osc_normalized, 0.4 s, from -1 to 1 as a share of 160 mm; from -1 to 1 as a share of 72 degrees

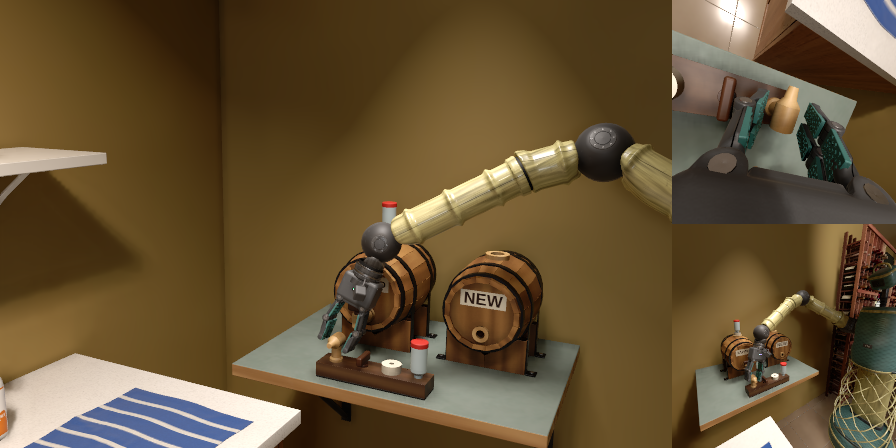R 1003 -215 85, 33 22 -92, 94 1 34, 49. Camera 405 1016 613, 43 -88 -20, -90 -44 1

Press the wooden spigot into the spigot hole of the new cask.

[0.006, 0.005, -0.006, 0.000, 0.000, 0.000, 0.83]
